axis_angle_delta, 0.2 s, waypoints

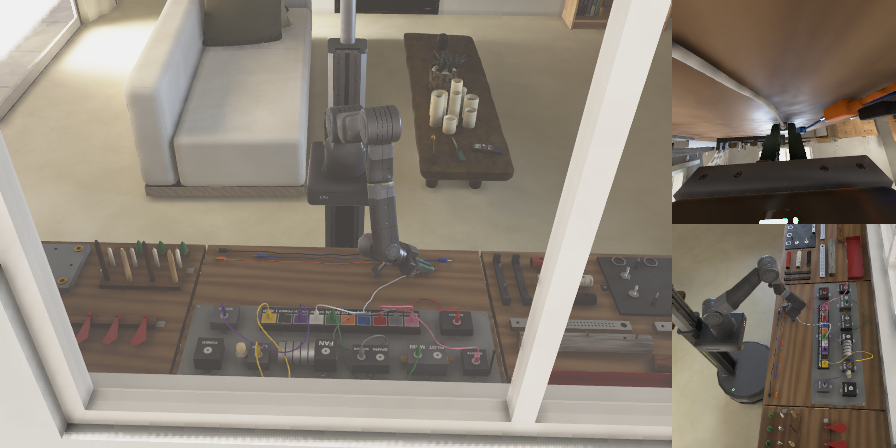R 449 266 15, -23 79 -57, -96 -28 0, 11. Base. Camera 1991 12 1422, -78 -2 -63, -3 100 0

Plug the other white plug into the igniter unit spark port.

position: 0.4 -0.2 3.3; rotation: -0.77 -0.06 -0.63 0.7; gripper: 0.0
base: 0.0 0.0 0.0
